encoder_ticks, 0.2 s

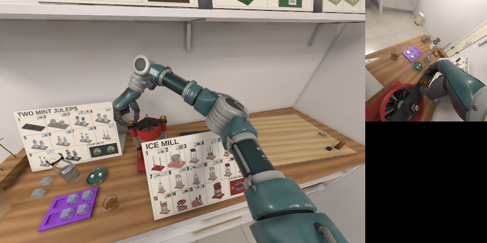R joints 93 13 -71 61 114 -87 -53, 574 87 267, 0 0 -100, -27 96 0, 20, tips 15 29 124, 24 63 125, 6 66 126, -10 40 63, -21 40 57. Torso joints 638. Base. Head -14 37. Camera 139 -22 573, 77 -20 -61, -25 -97 0
3109,2194,1238,2746,3344,1057,1444,20,15,29,124,24,63,125,6,66,126,-10,40,63,-21,40,57,638,0,0,2048,1885,2472

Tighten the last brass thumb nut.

3136,2280,1179,2924,3241,1233,1803,5,17,45,119,22,56,123,5,54,121,-10,41,61,-21,40,55,637,0,0,2048,1886,2472
